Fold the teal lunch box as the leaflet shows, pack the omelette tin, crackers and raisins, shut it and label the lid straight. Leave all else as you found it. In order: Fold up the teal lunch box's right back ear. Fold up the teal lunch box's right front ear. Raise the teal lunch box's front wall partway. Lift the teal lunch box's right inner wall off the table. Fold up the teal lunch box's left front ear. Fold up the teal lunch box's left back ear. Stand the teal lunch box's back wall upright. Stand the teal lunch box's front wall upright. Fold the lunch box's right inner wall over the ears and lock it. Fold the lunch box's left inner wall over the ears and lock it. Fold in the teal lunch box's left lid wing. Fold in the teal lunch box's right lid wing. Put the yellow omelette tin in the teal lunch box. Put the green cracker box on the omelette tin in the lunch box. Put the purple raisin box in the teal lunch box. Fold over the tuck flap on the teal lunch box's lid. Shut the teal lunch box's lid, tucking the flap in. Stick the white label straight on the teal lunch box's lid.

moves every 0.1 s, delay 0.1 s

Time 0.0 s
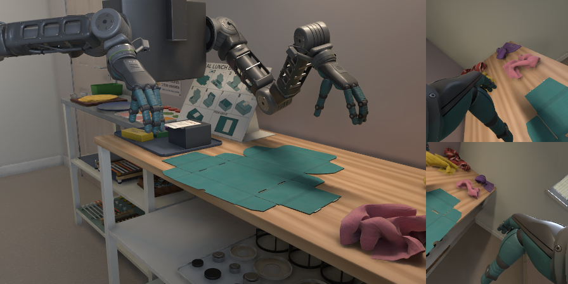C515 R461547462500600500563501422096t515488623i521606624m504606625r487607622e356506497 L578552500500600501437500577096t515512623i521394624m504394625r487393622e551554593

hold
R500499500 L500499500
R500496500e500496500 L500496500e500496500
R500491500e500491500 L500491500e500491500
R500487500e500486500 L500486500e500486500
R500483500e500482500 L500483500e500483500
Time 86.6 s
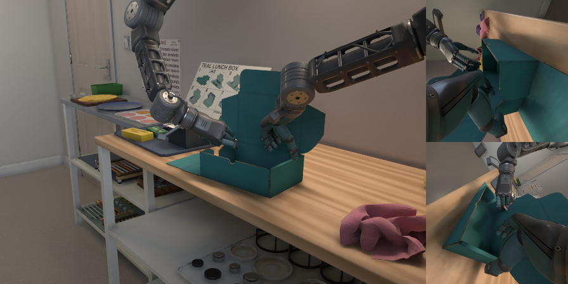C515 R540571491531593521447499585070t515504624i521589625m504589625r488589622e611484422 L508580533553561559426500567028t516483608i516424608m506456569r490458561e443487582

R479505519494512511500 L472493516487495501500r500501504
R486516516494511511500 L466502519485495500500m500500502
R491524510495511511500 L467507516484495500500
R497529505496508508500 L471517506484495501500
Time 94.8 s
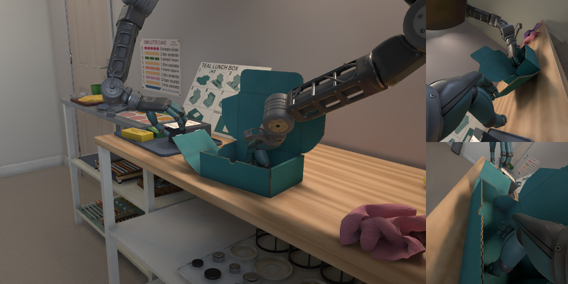C515 R529593499511599505468499595068t510507624i520590625m504589625r488590622e598497433 L466573555554582518418547533044t515483624i521425625m504424625r488423622e437470602

L508529492
L518522485
L523506480
L524488479
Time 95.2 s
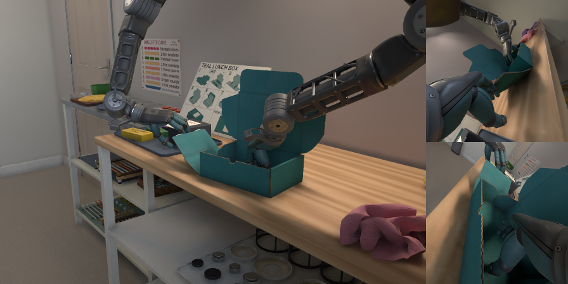C515 R529593499511599505468499595067t510507624i520590625m504589625r488590622e598497433 L471582550554582518418547533045t515483625i521424626m504423625r488423622e440477596

L523477479
L522473480
L523476479
L525481477
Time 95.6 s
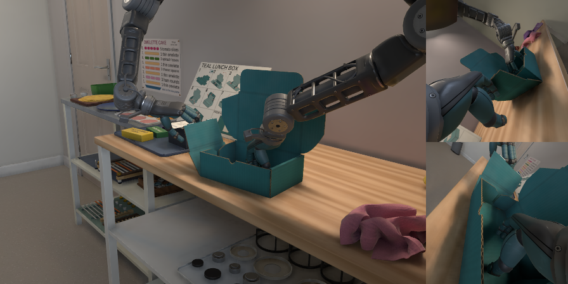C515 R529593499511599505468499595068t510507624i520590625m504589625r488590622e598497433 L480573542554582518418546533045t515483625i521424626m504423625r488423622e439475598

L525486477t500502500i500497500m500498500r500497500
L526492481500501498500i500496500
L526498486500502498500t500502500m500498500
L527502489499503497500i500496500
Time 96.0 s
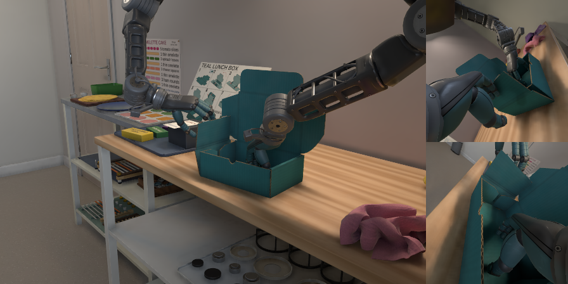C515 R529593499511599505468499595068t510507624i520590625m504589625r488590622e598497433 L490568534555582518418547533048t515485625i521422626m504421625r488420622e438475597

L526505489498503498500
L524509490499503498500
L522513492499503498500
L518517494499503497500i500497500
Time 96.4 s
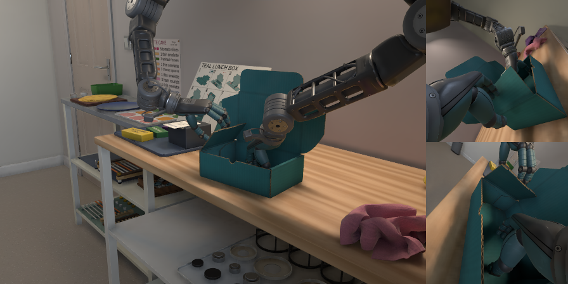C515 R529593499511599505468499595068t510506624i520590625m504589625r488590622e598497433 L501571529558580515421550536049t515485625i521421625m504421625r488420622e441480596

L515518495500503499500
L511514496504504505500
L508509498509505512500
L506506499511506516500
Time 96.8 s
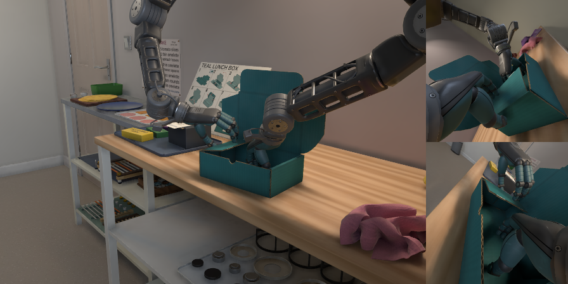C515 R529593499511599505468499595068t510507624i520590625m504589625r488590622e598497433 L506577527556581514422547541051t515485625i520419625m504421625r488420622e445484593

L505506498511506516500i501500500
L505506498511506516500i501501500
L504506498512506516500
L504506499512506515500i501502500
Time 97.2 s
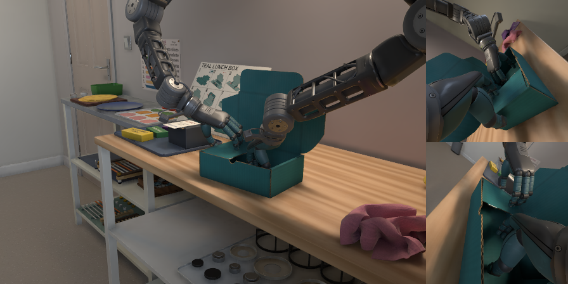C515 R529593499511599505468499595068t510507624i520590625m504589625r488590622e598497433 L507580527538590524418520554051t515485625i521419625m504421625r488420622e442482593

L504507499512506515500
L504507499512506516500i501502500
L503507499511506515500i500502500
L501505499507504510500
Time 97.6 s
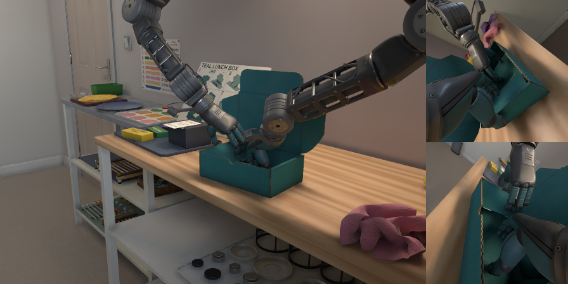C515 R529593499511599505468499595068t510507624i520590625m504589625r488590622e598497433 L508582527520591536421493562050t515485625i521420625m504421625r488420622e440483588

hold
hold
hold
L499504502501501499500t500495500i500500501m500505500r500505500
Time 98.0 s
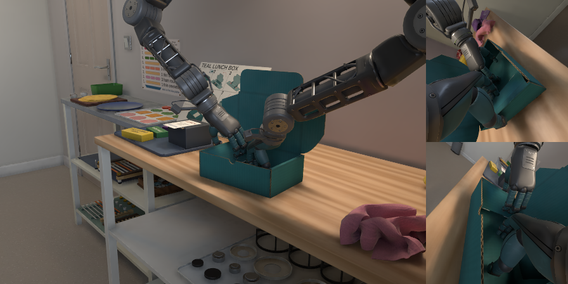C515 R529593499511599505468499595068t510507624i520590625m504589625r488590622e598497433 L508583527516591539424486563050t515485625i521421625m504421625r488420622e441484586

L498507502502502497500i500500501
L499509503503502496500t500495500i500499500m500505500r500505500
L499509502502502496500t500495500i500500499m500505500r500505500
L499509502502502496500m500505500r500505500
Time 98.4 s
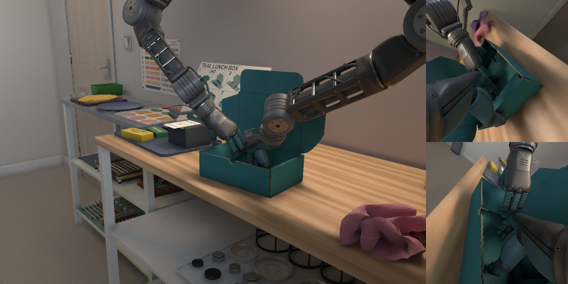C515 R529593499511599505468499595068t510507624i520590625m504589625r488590622e598497433 L508585528520589541424488564043t515481625i521420626m504426625r488425622e441484586

L499509502502502496500t500500499i500501500m500499500r500503500
L499509502502501496500t501494499i500504500m500500499
L499509502502501496500
L499506502502501496500i500504500m500502500
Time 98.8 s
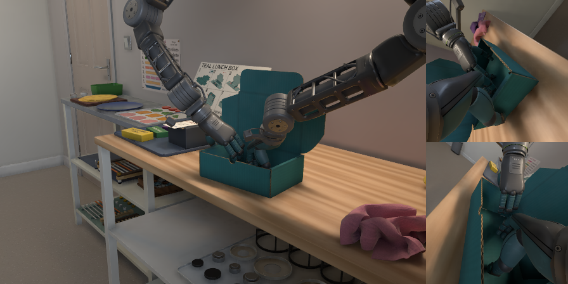C515 R529593499511599505468499595068t510507624i520590625m504589625r488590622e598497433 L507588528526586543425490566038t515477624i521422625m504427625r488429622e442485585

L499503502502501496500t500494499i500504500m500503500r500501500
L499502503502500497500t500493499i500505500m500503500r500502500
L499502503502500497500t500493499i500506500m500504500
L499502503502500497500t501492498i500506499r500502500
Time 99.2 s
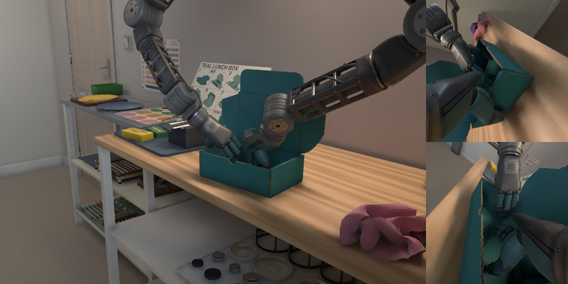C515 R529593499511599505468499595067t510507624i520590625m504589625r488590622e598497433 L507589529531584545425492566031t515473624i521425625m504429625r488430622e442486584

L499502503502500497500t501491498i500507499m500505499r500503500
L500501503502500497500t501491498i500508499m500505499
L499501502502500497500t501492498i500507499m500505499
L499501502502501497500t501491498i500508499m500506499r500502500
